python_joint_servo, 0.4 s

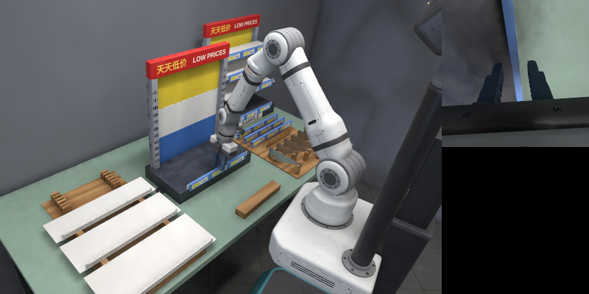R joints 15 39 117 18 26 -109, 518 -91 79, 3 13 -99, -97 22 0, 30. Torso joints 450. Base. Camera -20 883 937, 40 -72 -57, -84 -53 8
arm.servo_j([0.261, 0.679, 2.039, 0.323, 0.449, -1.899])
arm.gripper.move(0.030)
torso.move(0.450)
base.move(0.000, 0.000, 0.000)

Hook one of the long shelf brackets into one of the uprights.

arm.servo_j([0.394, 0.580, 2.059, 0.239, 0.477, -1.620])
arm.gripper.move(0.035)
